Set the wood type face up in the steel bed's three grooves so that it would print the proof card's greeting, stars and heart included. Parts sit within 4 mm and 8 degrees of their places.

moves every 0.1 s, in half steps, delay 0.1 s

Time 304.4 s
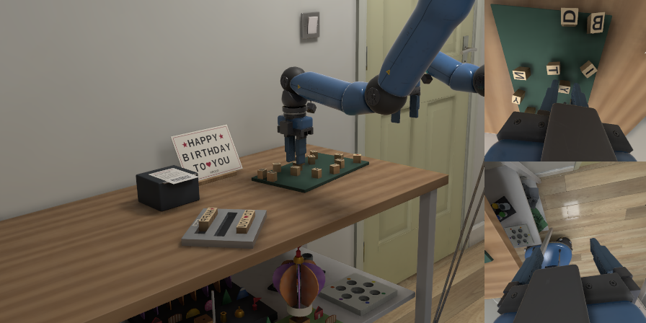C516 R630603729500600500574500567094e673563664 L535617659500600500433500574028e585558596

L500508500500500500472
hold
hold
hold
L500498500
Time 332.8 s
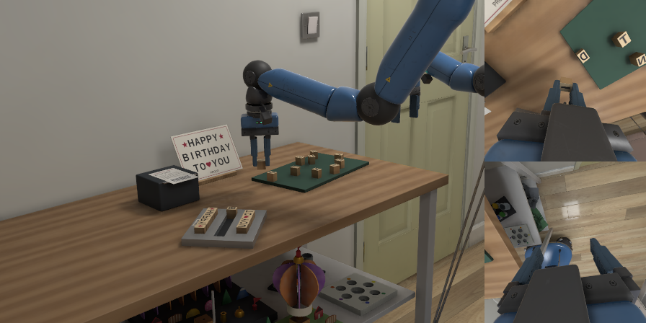C516 R630603729500600500574500567094e673563664 L509607621501600501600499498021e576561580

L463500392499508502500
L463500392498510499500
L463500392498510499500
L463504392500510500500
L464508397500508500500
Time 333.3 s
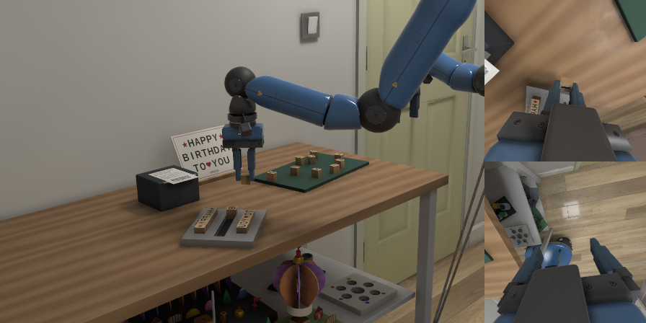C516 R630603729500600500574500567094e673563664 L499607591501600500599500489021e574563569

L469514407499508502500
L475520424499508502500
L483522449
L490518471497502501500
L497510486
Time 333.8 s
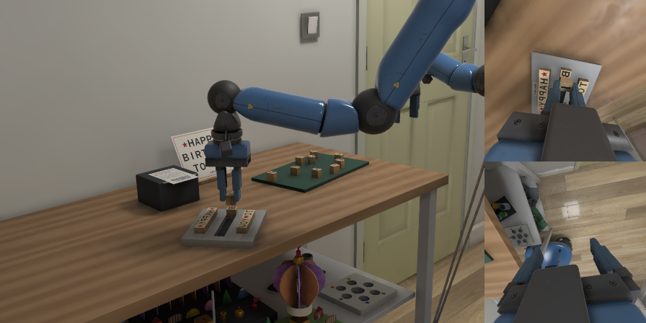C516 R630603729500600500574500567094e673563664 L491611568500600501598500482021e570561561

hold
L500498500
hold
hold
hold
L499514502
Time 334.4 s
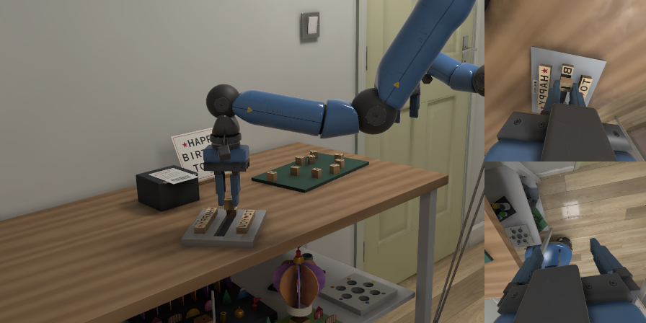C516 R630603729500600500574500567094e673563664 L490613567500600500598500482021e570561560

L499526502
L502524501
L502518501
L500516500
L500514500
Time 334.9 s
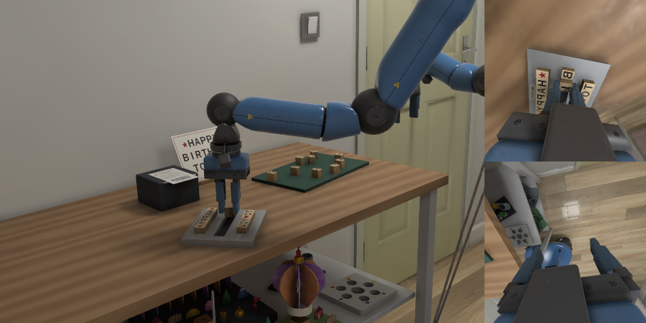C516 R630603729500600500574500567094e673563664 L490618567500600500598500482021e570561561

L501510503
L500506504
L501502503
hold
hold
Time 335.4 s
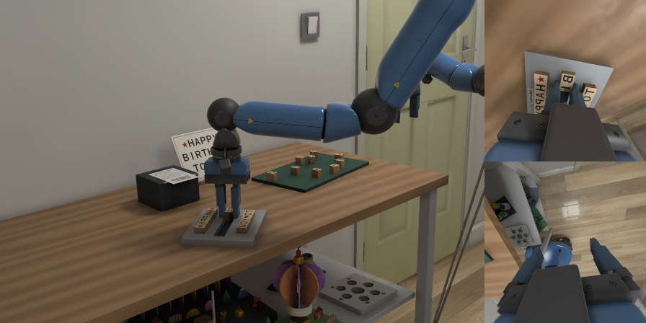C516 R630603729500600500574500567094e673563664 L490620567500600500598500482021e570561561

L502502501501500498510
L502502501501500498507
hold
hold
hold
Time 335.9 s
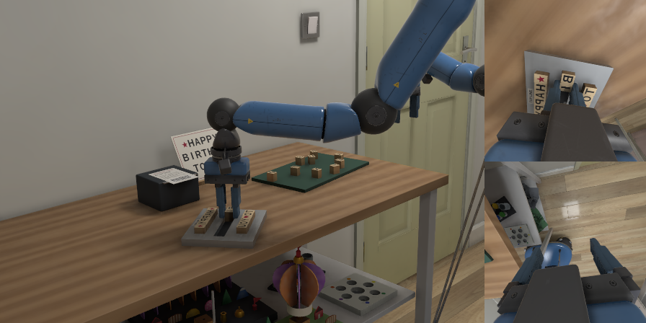C516 R630603729500600500574500567094e673563664 L490620567500600500598500482025e570561561

hold
L498486499
L498468499
L507458515500506500500
L524462545500514500500
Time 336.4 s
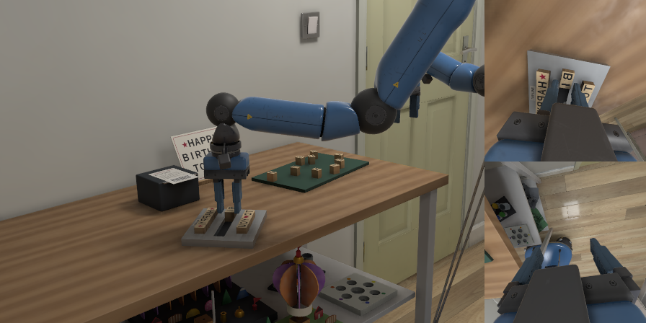C516 R630603729500600500574500567094e673563664 L490616568500600500598500481028e570561561

L537470573500520500500
L545478591500524500500
L550482600500526500500
L551488602500526500500
L549492604500526500500
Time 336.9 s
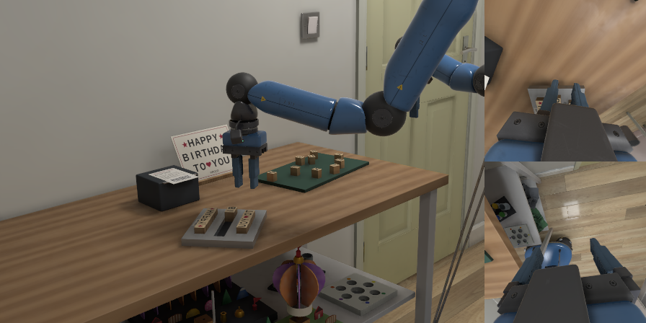C516 R630603729500600500574500567094e673563664 L502609591500600499592500461028e577564567

L550496602501526498500
L550496602503526499500
L549496604503526499500
L549496604500526500500
L549496604500526500500
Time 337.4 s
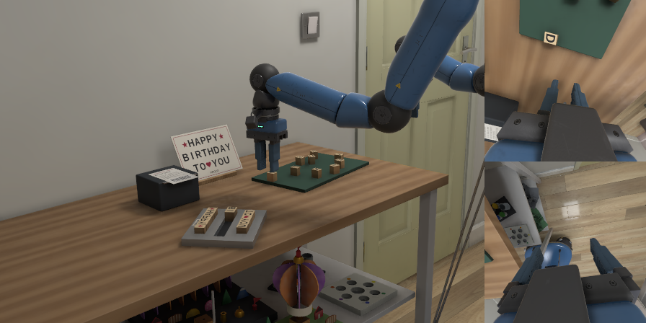C516 R630603729500600500574500567094e673563664 L516608619500600500579500439028e582565577

L551498602501526498500
L551498602503526499500
L550496602502526501500
L550496602500526500500
L549498604500526500500
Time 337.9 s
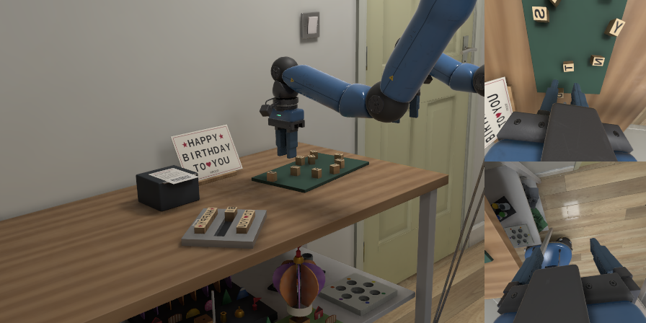C516 R630603729500600500574500567094e673563664 L530607648500600499561500421028e584561589

L549500604503526499500
L550502602503526499500
L550504602500526500500
L548508595500524500500
L540512581502520501500
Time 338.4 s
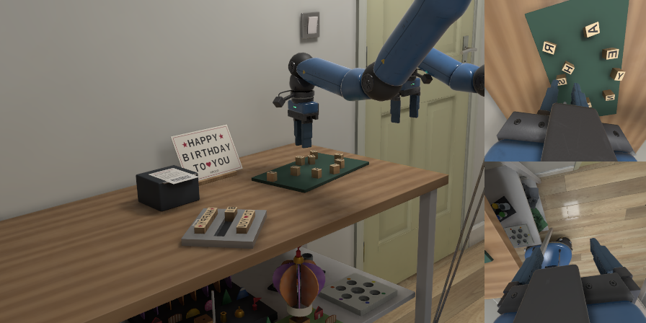C516 R630603729500600500574500567094e673563664 L544608677500600499540499408028e584552607

L530514562502516501500
L519514541503512499500
L511510523503506499500
L504504508500502500500
hold
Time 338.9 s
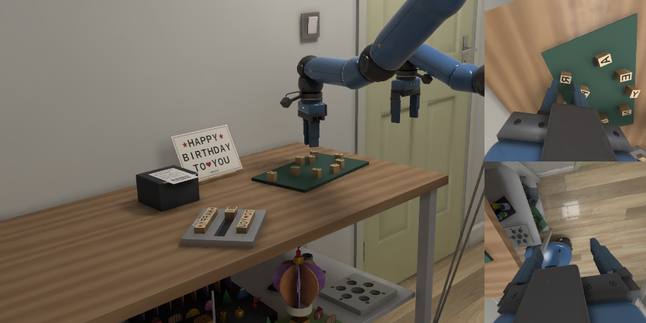C516 R630603729500600500574500567094e673563664 L550612690500600500529500404028e585542618

hold
hold
L500514500
L500528500
L501530498
L500524500
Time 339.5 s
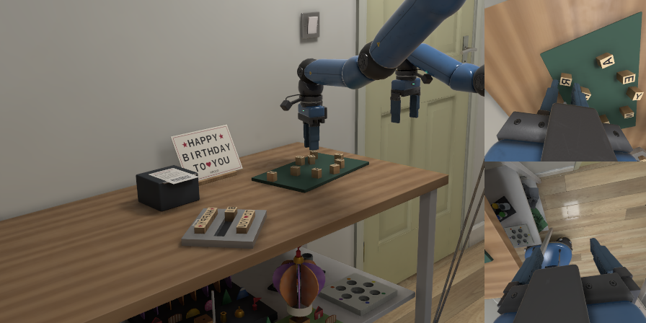C516 R630603729500600500574500567094e673563664 L550615689500600499529499404028e584541619

L500516500
L500508500502500501472
hold
hold
L500500500
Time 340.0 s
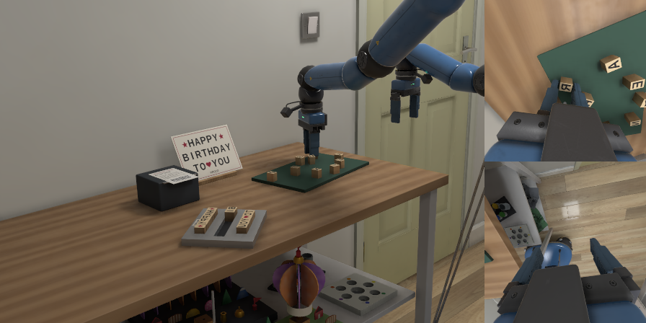C516 R630603729500600500574500567094e673563664 L550619690500600500529500404028e584540620

hold
hold
L500498500
L500486500
L501472498
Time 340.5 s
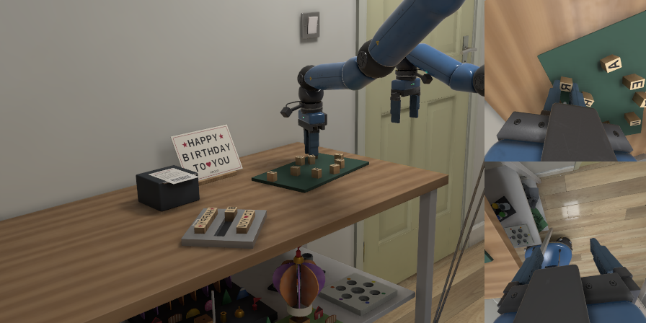C516 R630603729500600500574500567094e673563664 L550619690500600500529500404021e584540620

L503462499
L498460493
L485466467498492499500
L469474435498482499500
L457484409500478500500
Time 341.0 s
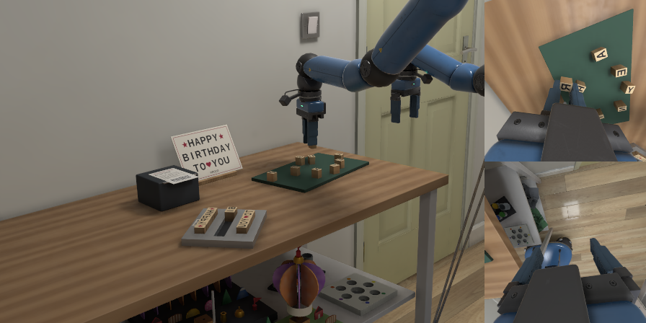C516 R631604729500600500574500567094e673563664 L548609685500600500533500406021e585545615

L451488396500476500500
L449492391500474500500
L450496389498472499500
L450500389498472499500
L449500391498474499500
